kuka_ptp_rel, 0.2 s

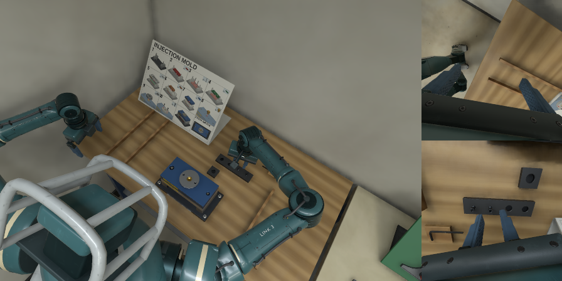R joints 104 49 -116 91 99 -74 -134, 503 -283 75, 1 0 -100, 12 99 0, 30. L joints 94 64 -84 115 95 -98 -48, 406 280 164, 0 0 -100, 99 -16 0, 110. Torso joints 402. Base. Camera -19 -206 1042, 53 5 -85, 21 -97 7

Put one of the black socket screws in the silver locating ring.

R: PTP_REL {A1 -1.61, A2 0.04, A3 1.32, A4 -1.22, A5 -0.43, A6 -0.33, A7 -0.18}
L: PTP_REL {A1 -0.34, A2 0.02, A3 -0.19, A4 0.09, A5 -0.34, A6 0.38, A7 0.02}
SET_torso({t1 3.2})
